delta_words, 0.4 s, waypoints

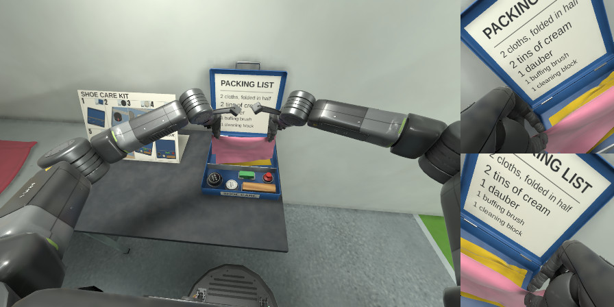R 151 451 487, -9 100 1, 9 0 100, 1, tips 14 28 124, 18 42 122, 7 45 63, -10 43 56, -22 42 51. L -48 451 491, 9 100 0, -9 0 -100, 0, tips 16 -38 123, 17 -53 124, 7 -45 62, -10 -42 56, -22 -42 51. Base. Head 5 48. Camera 631, 0 75 66, 100 0 0

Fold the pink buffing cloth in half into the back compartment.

R up 20 near 3 tipaway 0 close 1t501514497i501494498m500500500r500500500l501499500 L up 20 near 2 tipaway 0t500493498i501506497m500500501r500500500l501500500 B500500500
